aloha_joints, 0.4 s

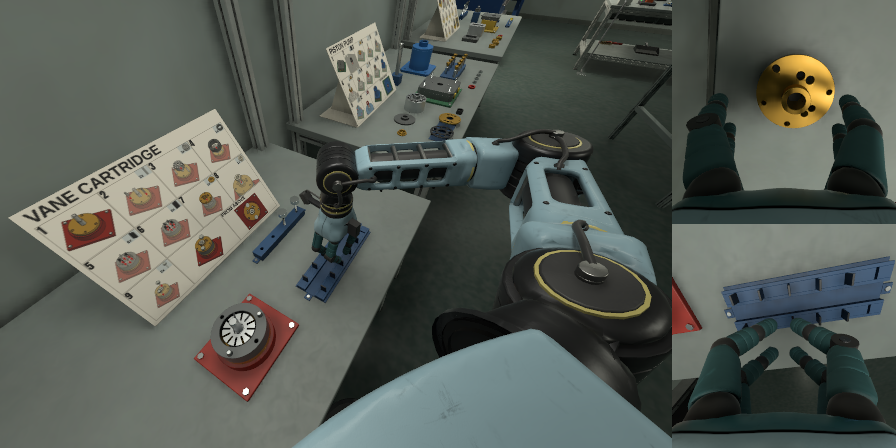R joints 73 68 -82 124 -99 87 -49, 390 -240 89, 0 1 -100, 26 -96 -1, 13, tips 18 -14 131, 19 14 131, -19 14 131, -19 -14 131. L joints 89 108 -106 107 -95 73 -46, 305 534 48, 1 0 -100, 70 -72 1, 112, tips 18 66 131, 19 -66 132, -19 -66 132, -19 66 131. Torso joints 675. Base. Camera 115 -44 572, 53 -38 -76, -58 -81 0
[1.547, 1.885, -1.847, 1.871, -1.653, 1.277, -0.802, 1.00, 0.018, 0.066, 0.131, 0.019, -0.066, 0.132, -0.019, -0.066, 0.132, -0.019, 0.066, 0.131, 1.272, 1.183, -1.426, 2.164, -1.732, 1.512, -0.862, 0.11, 0.018, -0.014, 0.131, 0.019, 0.014, 0.131, -0.019, 0.014, 0.131, -0.019, -0.014, 0.131, 0.675, 0.000, 0.000, 0.000]

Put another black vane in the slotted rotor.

[1.547, 1.883, -1.847, 1.870, -1.654, 1.278, -0.801, 1.00, 0.019, 0.066, 0.131, 0.019, -0.067, 0.132, -0.019, -0.066, 0.132, -0.019, 0.066, 0.131, 1.187, 1.355, -1.451, 2.012, -1.748, 1.375, -1.316, 0.11, 0.018, -0.015, 0.131, 0.019, 0.014, 0.131, -0.019, 0.015, 0.131, -0.019, -0.015, 0.131, 0.675, 0.000, 0.000, 0.000]
